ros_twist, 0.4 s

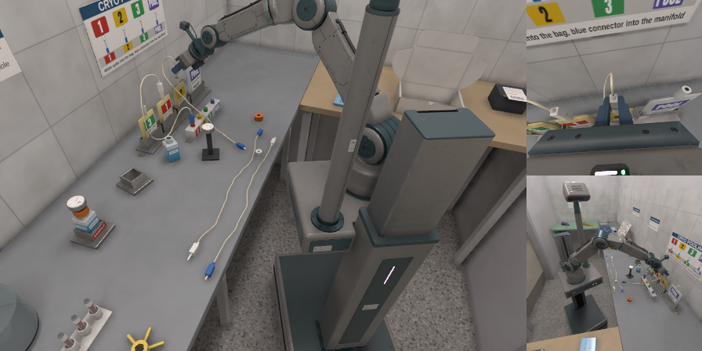R 552 586 189, 36 67 -65, 88 -47 0, 13. Base. Camera -594 397 711, 72 -9 -69, -10 -99 3

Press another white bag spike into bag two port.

twist: {linear: {x: -0.001, y: -0.001, z: -0.026}, angular: {x: 0.00, y: 0.00, z: 0.00}}
gripper: {position: 0.000}
cmd_vel: {linear: {x: 0.000, y: 0.000}, angular: {z: 0.000}}
